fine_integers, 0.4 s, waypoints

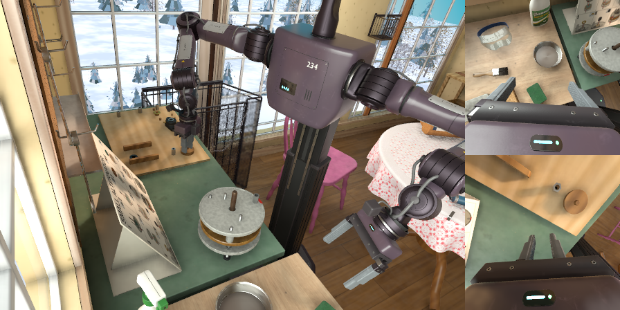R 320 -314 109, 0 1 -100, -96 -26 0, 30. L 492 393 259, 44 -36 -83, -64 -77 0, 110. Base. Camera 1032 480 836, -64 -51 -57, -67 73 11
31995,-31412,10940,-24933,19031,79,2951,49163,39292,25878,26579,-9630,8226,11000,0,0,0

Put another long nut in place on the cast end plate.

30602,-41749,8614,-26239,17306,-62,2951,49182,39245,25895,26592,-9631,8222,11000,-6,7,2
